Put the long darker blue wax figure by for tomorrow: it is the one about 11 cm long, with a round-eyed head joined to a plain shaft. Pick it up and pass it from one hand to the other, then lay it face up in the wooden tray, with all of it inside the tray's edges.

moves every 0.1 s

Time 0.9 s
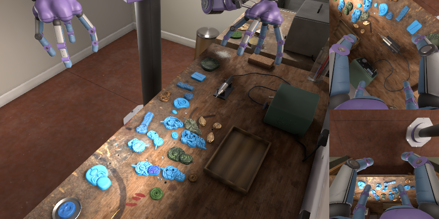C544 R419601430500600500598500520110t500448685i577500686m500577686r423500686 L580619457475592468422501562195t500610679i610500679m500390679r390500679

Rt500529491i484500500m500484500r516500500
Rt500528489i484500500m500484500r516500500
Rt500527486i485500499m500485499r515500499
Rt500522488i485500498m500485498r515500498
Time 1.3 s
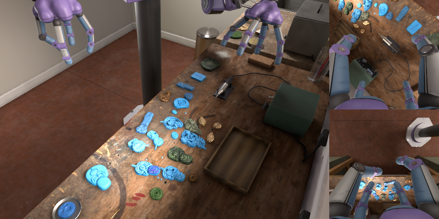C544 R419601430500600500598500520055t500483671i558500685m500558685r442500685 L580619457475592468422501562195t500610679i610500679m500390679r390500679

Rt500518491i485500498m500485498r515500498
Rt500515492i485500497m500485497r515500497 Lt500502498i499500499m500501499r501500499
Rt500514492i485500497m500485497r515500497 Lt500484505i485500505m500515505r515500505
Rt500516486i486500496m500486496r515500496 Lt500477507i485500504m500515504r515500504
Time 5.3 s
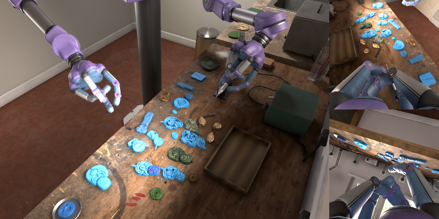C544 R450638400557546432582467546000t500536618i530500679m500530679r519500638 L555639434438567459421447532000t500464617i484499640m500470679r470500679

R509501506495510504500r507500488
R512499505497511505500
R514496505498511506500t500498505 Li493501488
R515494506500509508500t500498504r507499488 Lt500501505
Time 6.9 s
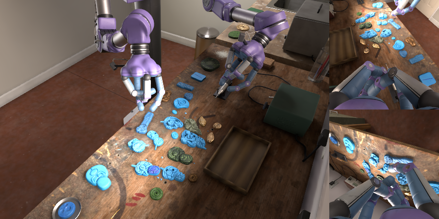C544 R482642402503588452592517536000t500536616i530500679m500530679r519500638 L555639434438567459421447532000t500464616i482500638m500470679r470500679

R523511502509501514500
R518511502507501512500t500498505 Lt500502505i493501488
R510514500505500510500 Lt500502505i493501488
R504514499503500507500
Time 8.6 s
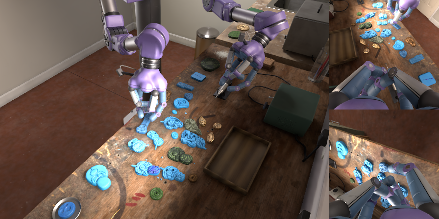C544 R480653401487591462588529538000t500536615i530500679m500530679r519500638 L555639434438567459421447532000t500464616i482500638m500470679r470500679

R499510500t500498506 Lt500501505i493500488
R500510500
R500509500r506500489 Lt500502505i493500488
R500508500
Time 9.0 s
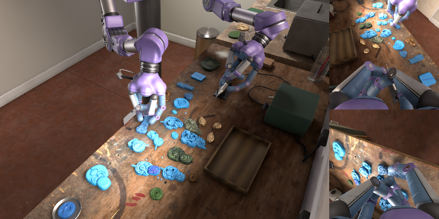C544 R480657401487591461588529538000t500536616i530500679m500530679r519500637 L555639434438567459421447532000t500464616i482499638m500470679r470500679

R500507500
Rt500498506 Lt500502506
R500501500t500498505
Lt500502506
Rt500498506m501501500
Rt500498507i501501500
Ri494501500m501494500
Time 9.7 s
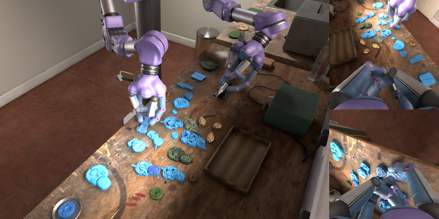C544 R480659401487591461588529538000t500536616i529500679m500529679r520501637 L555639434438567459421447532000t500464615i482499638m500470679r470500679

hold
Lt500502505
Ri497502500m501497500 Lt500502505
Rt500498505i498502500m502498500 Lt500502506
Rm502499500
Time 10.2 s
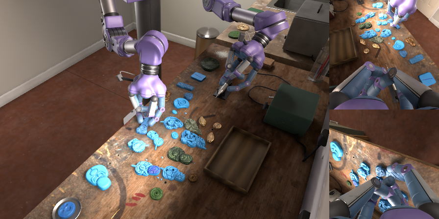C544 R480659401487591462588529538000t500536615i526499680m499526680r520501638 L555639434438567459421447532000t500464616i481499637m500470679r470500679

hold
Lt500502506
hold
hold
Lt500502505
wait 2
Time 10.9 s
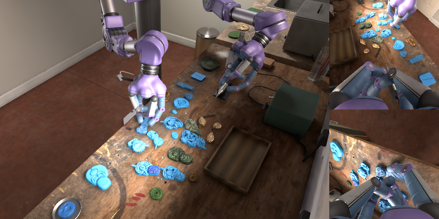C544 R480659401487591462588529538000t500536615i526499680m499526680r520501637 L555639434438567459421447532000t500464615i481499638m500470679r470500679

R500498500 Lt500502506
R500495500
R500489499 Lt500502506
R500486499i498501500 Lt500502506
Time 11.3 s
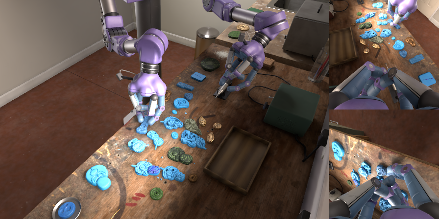C544 R480657401487591461588529538000t500537615i526500680m500527680r520501637 L555639434438567459421447532000t500464616i481499637m500470679r470500679

R500490500t500498507i497501500m501498500
Rm500498500
R500500500
Lt500503505
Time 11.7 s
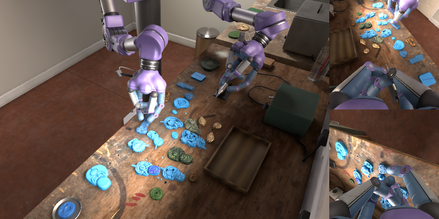C544 R480654401487591461588529538000t500537616i523501680m501524680r520500637 L555639434438567459421447532000t500463615i481499638m500470679r470500679

hold
Rt500497506 Lt500502506
Rt500497506i506499500m499506500
hold
Rt500498506i506499500 Lt500502506
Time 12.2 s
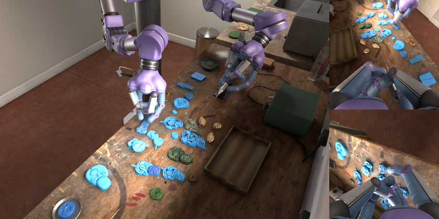C544 R480654401487591461588529538000t500536615i526500680m500528680r520500637 L555639434438567459421447532000t500464616i481500637m500470679r470500679

Rt500498507i503500499m500502499
hold
Ri501500499 Lt500502506
Lt500502505
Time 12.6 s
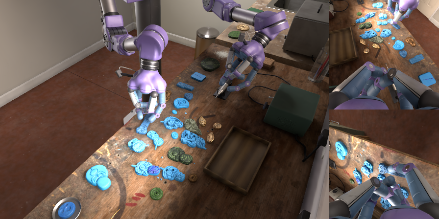C544 R480654401487591461588529538000t500536616i529500679m500529679r520500637 L555639434438567459421447532000t500463615i481499638m500470679r470500679

hold
Rt500498506 Lt500502506
Rt500497506 Lt500502507
hold
Rt500498506
Rt500498507
hold
R500503499 Lt500503506
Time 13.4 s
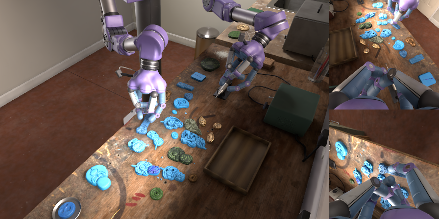C544 R480654401487591461588529538000t500536616i530500679m500529679r520500637 L555639434438567459421447532000t500463615i481499637m500470679r470500679

R500508498 Lt500503505
R499511498
R499511499t500498506 Lt500502506
R500509500t500497506 Lt500502507
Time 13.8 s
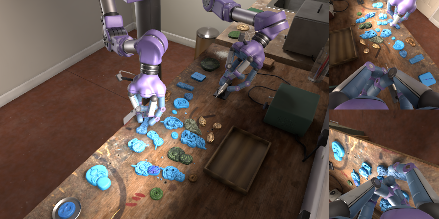C544 R480658400487591462588529538000t500537615i530500679m500529679r520501637 L555639434438567459421447532000t500464615i481500637m500470679r470500679

R501507500
R500504500t500498506
Rt500498507m501502501
Ri502503501m501503502 Li494500489
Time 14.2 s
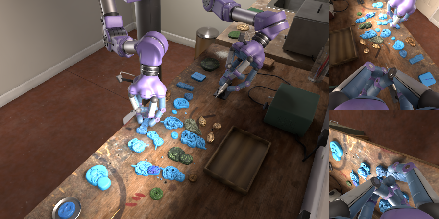C544 R480659400487591461588529538000t500536616i529499678m499528678r520500637 L555639434438567459421447532000t500464615i481500637m500470679r470500679

R500503500i503504502m502505502 Lt500502506
Ri504505502m502506503 Lt500502506i494500489
R500503500i505506503m503507503
R500501500t500498506i506507503m503508503
R500500500 Lt500502507
hold
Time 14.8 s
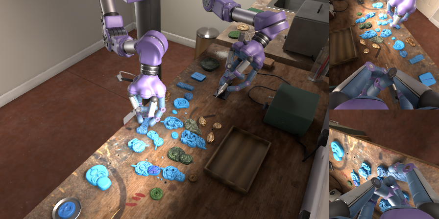C544 R480658400487591461588529538000t500537615i530502680m501532680r520501637 L555639434438567459421447532000t500463616i480500637m500470679r470500679

hold
Rt500498507i499496499m499496499
R501502501i499493498m498494498
Ri496492497m498492497 Lt500503506
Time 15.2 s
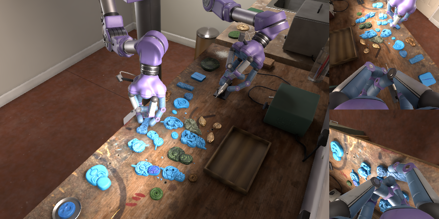C544 R480659400487591462588529539000t500537617i529498679m499529679r520500636 L556639434438567459421447532000t500463615i481499637m500470679r470500679

Ri494499500m500498499 Lt500503505
Ri492503499m501494500
Rt500497506i492504499m501492499 Lt500502506
Rt500497505i490504497m501493499 Lt500502507
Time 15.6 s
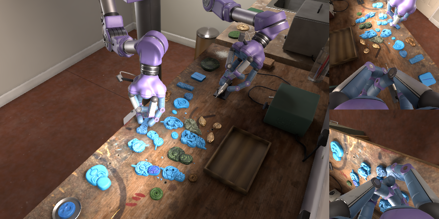C544 R480659400487591461588529538000t500537615i524497679m498524679r520501637 L555639434438567459421447532000t500464615i480500637m500470679r470500679

Rt500497506i490506497m502491498
Ri491507497m504490497
Rt500498507
Rm506491496
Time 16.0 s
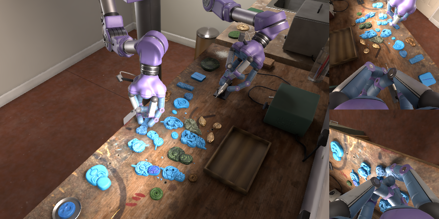C544 R480659400487591461588529538000t500537616i522497679m497523680r520500637 L555639434438567459421447532000t500464615i480500637m500470679r470500679

Lt500502506
hold
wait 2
R500498500 Lt500502506
R500495500 Lt500502506
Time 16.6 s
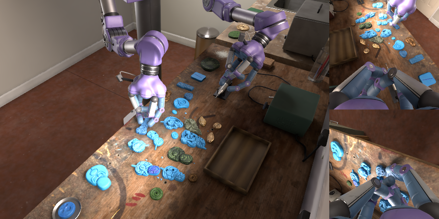C544 R480658400487591461588529538000t500537615i523497679m497523680r520500637 L555639434438567459421447532000t500463615i480500637m500470679r470500679

R500490499 Lt500502506
R500487500
R500490500
hold
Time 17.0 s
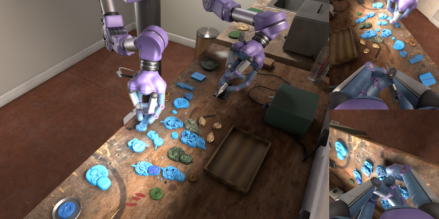C544 R480654400487591461588529538000t500537616i523498680m497523680r520500636 L555639434438567459421447532000t500463615i480499637m500470679r470500679

Lt500503505
Lt500503506
hold
R501496501500498500500 Lt500502507
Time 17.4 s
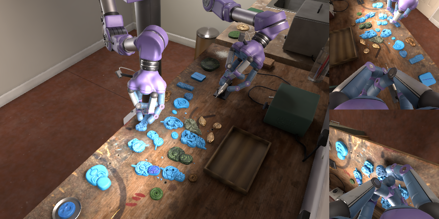C544 R480654400487591461588529539000t500537615i523498680m497523680r520500637 L555639434438567459421447532000t500464615i480500637m500470679r470500679

R504489502500495500500 Lt500502507
R508486503499491500500
R511490504498487500500
R512496506498484500500
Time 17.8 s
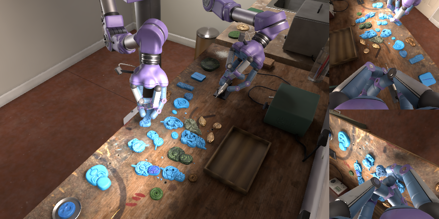C544 R484649402493591458581530551000t500537616i523498680m497523680r520500636 L555639434438567459421447532000t500463615i480500637m500470679r470500679

R513500507497482500500 Lt500502506
R513501508497481501500
R513502508497480501500
R512501508497480500500
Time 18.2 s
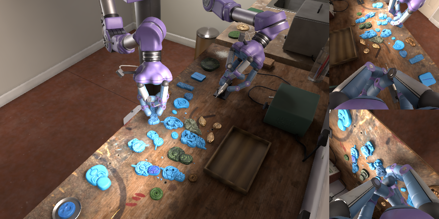C544 R490650405504589454564533570000t500537615i523498680m497523680r520500637 L555639434438567459421447532000t500463615i480499637m500470679r470500679

R512500509496481500500 Lt500503507
R511499509497481500500
R511498510498480500500
R510497509498480500500 Lt500502506
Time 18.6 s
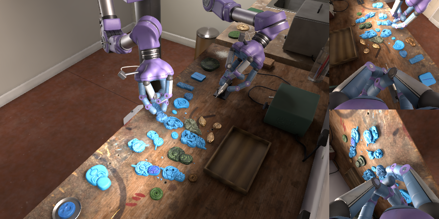C544 R495649409517587453541537583000t500537616i523498680m497523680r520500637 L555639434438567459421447532000t500464615i480500637m500470679r470500679

R511497510498480500500
R511497509499480500500 Lt500502506
R511496508500480500500
R512496508500480500500
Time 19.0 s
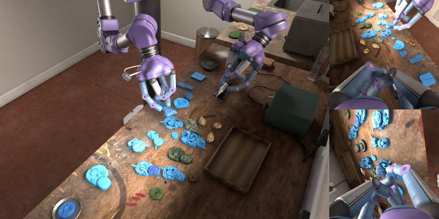C544 R500648413530586458516539591000t500537615i523498680m497523680r520500637 L555639434438567459421447532000t500463615i480500637m500470679r470500679

R514497507500480500500
R515499505500480500500 Lt500502507
R516500503501480500500
R516501503501480501500
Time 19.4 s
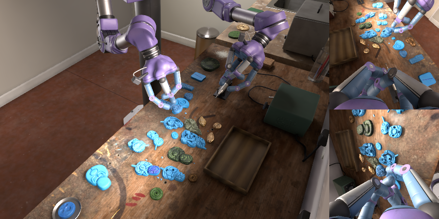C544 R507647415540586469489538592000t500537615i523498680m497523680r520500637 L555639434438567459421447532000t500463616i480500636m500470679r470500679

R517501501500481501500
R518502501500481501500
R519502500501480501500 Lt500503506
R519502501501480502500 Lt500503506
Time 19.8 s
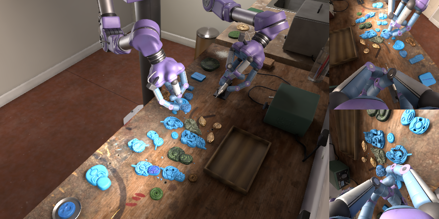C544 R515648416545587482462537585000t500537615i523498680m497523680r520500636 L555639434438567459421447532000t500463615i480499637m500470679r470500679

R519502501501481503500
R519502502501481503500
R519501502501481503500 Lt500502507
R518500504501481503500 Li495500490
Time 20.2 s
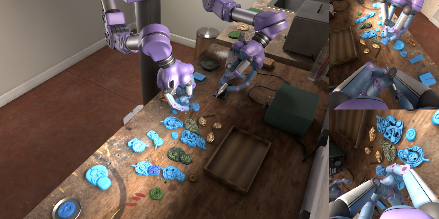C544 R523649417545589496439534571000t500537615i523498680m497523680r520500637 L555639434438567459421447532000t500463616i480500636m500470679r470500679

R518500505502480502500
R518501506502480502500 Li495500490
R518501507501481502500
R517502509501483502500 Lt500503506
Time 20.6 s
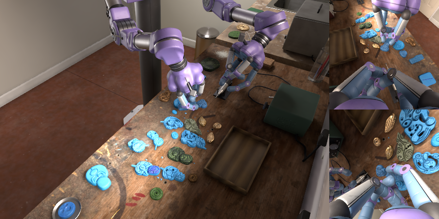C544 R530649421541591510420531551000t500537616i523498680m497523680r521500636 L555639434438567459421447532000t500463615i480500637m500470679r470500679

R516505510501484502500 Lt500503506
R514510509501487502500
R513516508500490501500
R510519506500494500500 Lt500502507
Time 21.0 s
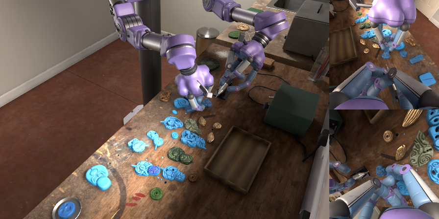C544 R536654425537591518411528537000t500537615i523498680m497523680r520500637 L555639434438567459421447532000t500464615i480500636m500470679r470500679

R506517504 Lt500502507
R503511502
R501505501
hold
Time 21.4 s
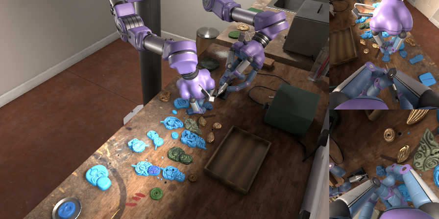C544 R537658425537591518411529536000t500537616i523498679m497523680r520500636 L555639434438567459421447532000t500463615i480500637m500470679r470500679

Lt500503506
R500501500
Ri506500500m500506500r499500506
Rt500497506r495500509 Lt500502507
Ri506500500m500506500r495500509
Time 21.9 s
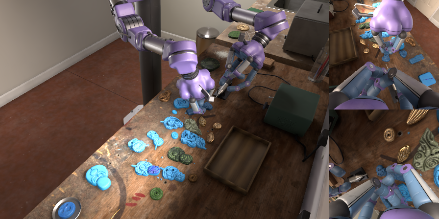C544 R537658425537591518411529536000t500536617i525498679m497526679r519499642 L555639434438567459421447532000t500464615i480500636m500470679r470500679

Ri506500499m500506499r495501508 Lt500502507
Ri507501500m501507500r497501506
Rt500500502m502506500r498500505 Li495500490
Ri504502501r498500505
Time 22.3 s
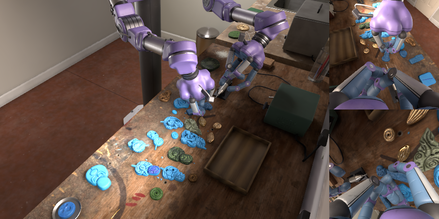C544 R537658425537591518411529536000t500534621i532498679m497533679r514500650 L555639434438567459421447532000t500463615i480500637m500470679r470500679

Ri504502501m504503500r498500505
Ri506503501m505503500r498500505 Lt500503506i495500490
Ri507503501m505504501r497500505
Rt500500499i507503501r497500505 Lt500503507
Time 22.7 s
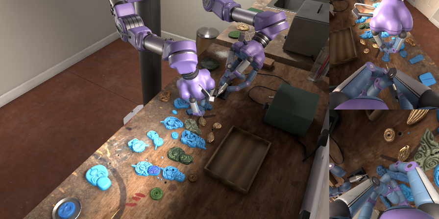C544 R537658425537591518411529536000t500534622i535500679m501535678r511500657 L555639434438567459421447532000t500464614i480500637m500470679r470500679

Rm501503502r497500505 Lt500502507
Ri504501502m499502502r497500504 Lt500502507
Ri502500502m497501502r497500504
R499497500 Li495500490
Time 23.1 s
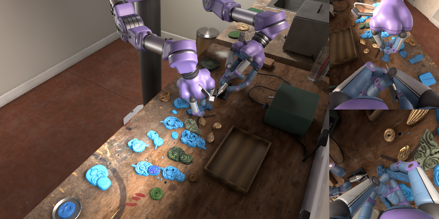C544 R537658425537591518411529536000t500534621i536501679m500535680r508500662 L555639434438567459421447532000t500464615i480500636m500470679r470500679

R498488499
R494480497502502498500t500500501i497499499m500499499r498500504 Lt500502506
R489475495504504496500r498500503 Li495500490
R488482494505504495500
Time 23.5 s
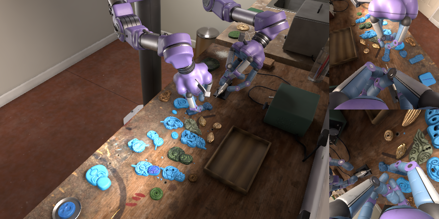C544 R534650424540589519414530540000t500534622i535500679m499535680r505500666 L555639434438567459421447532000t500463615i480500637m500470679r470500679

R493491496t500500499m501500499
Lt500502507
Li495500490
hold
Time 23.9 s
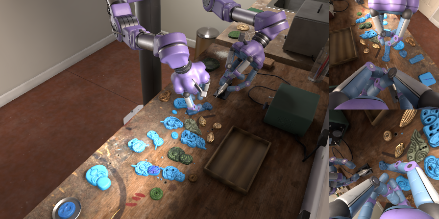C544 R533648424542588521414531541000t500534621i534500679m500535679r505500666 L555639434438567459421447532000t500463616i480500636m500470679r470500679

R495497497502503497500t500500501 Li495500490
R487493494506507493500
R480492492508509490500 Lt500503506i495500490
R480494492509509489500 Lt500503506
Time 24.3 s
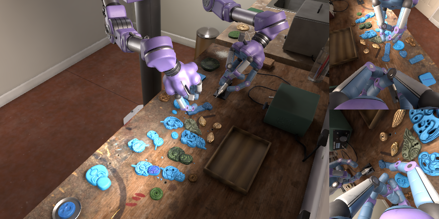C544 R527646421553582523422536552000t500534622i534500679m500535679r505500666 L555639434438567459421447533000t500463615i480500637m500470679r470500679

R481494492509509490500
R482495492509508490500t500500499
R484495493508507491500 Lt500502507
R486497494507507493500
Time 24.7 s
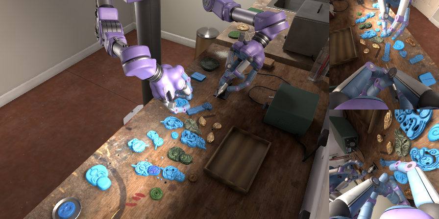C544 R521643418566571526434538565000t500534621i534500679m500535679r505500666 L555639434438567459421447532000t500463615i480500636m500470679r470500679

R491497496512513498500
R496499498521522505500t500500501 Li495500490
R499500500527527509500
R500500500528528510500 Li495500490
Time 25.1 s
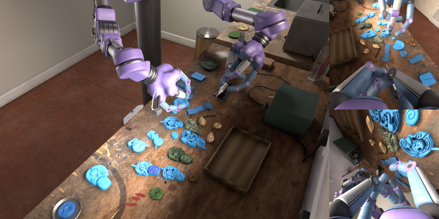C544 R519642417569568525457510590000t500534622i534500679m500535679r505500666 L556639434438567459421447532000t500463615i480500637m500470679r470500679

R500500500528528511500 L495501497t500503506
R500500500529528511500 L489503493
R500500500529529511500t500500499 L481506488500500501500
R500501500528529511500 L474508486t500502507
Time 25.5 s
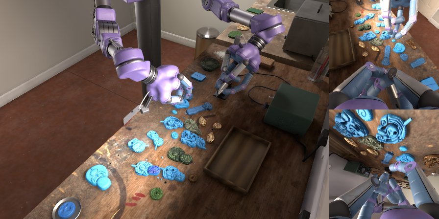C544 R519642417568568525499467594000t500534621i534500679m500535679r505500666 L550641431437566459422446533000t500464615i480500636m500470679r470500679

R500500500528528510500 L470511484
R500500500528528510500 L467515484t500502507
R500500500529529510500t500500501 L469518486
R500500500529529511500 L474519490
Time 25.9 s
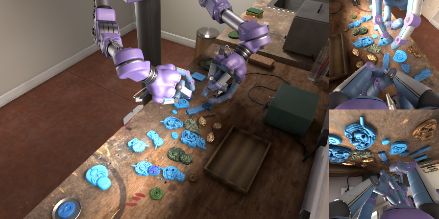C544 R519643417569568525540436565000t500534621i534500679m500535679r505500666 L537648425437566460422446533000t500463615i480500637m500470679r470500679

R500500500529528511500 L482519494499499499500t500502506
R500500500528528510500 L487517496t500503506
R500500500520520507500 L493512498
R500500500509509503500t500500499 L498506499
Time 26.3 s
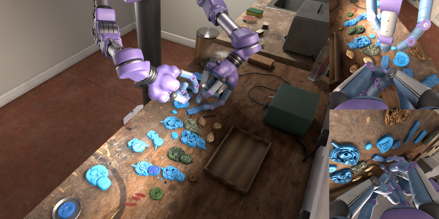C544 R519643417569568525564427524000t500534622i534500679m500535679r505500666 L532654423438566458422447533000t500464614i480500636m500470679r470500679

Lt500502507
hold
Lt500502507
Rt500500501m500494501r487500509
Rm500491499r494500502
